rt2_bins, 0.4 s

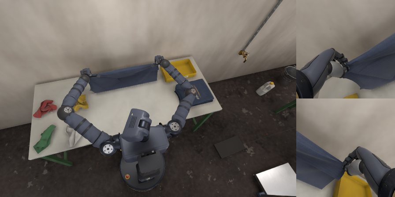R 737 -305 1077, 30 0 -95, 95 2 30, 0, tips 14 43 123, 17 59 126, 3 56 125, -12 51 122, -27 53 109. L 727 306 1076, 30 1 -95, -95 -1 -30, 1, tips 17 -42 122, 22 -58 125, 4 -58 125, -13 -54 122, -27 -55 110. Base. Camera -212 84 2170, 47 -17 -87, -26 -96 5

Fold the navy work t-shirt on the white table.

0 132 128 132 128 126 127 255 128 128 128 128 128 128 128 128 128 128 128 128 128 128 128 132 128 133 128 127 128 255 128 128 128 128 128 128 128 128 128 128 128 128 128 128 128 128 128 128
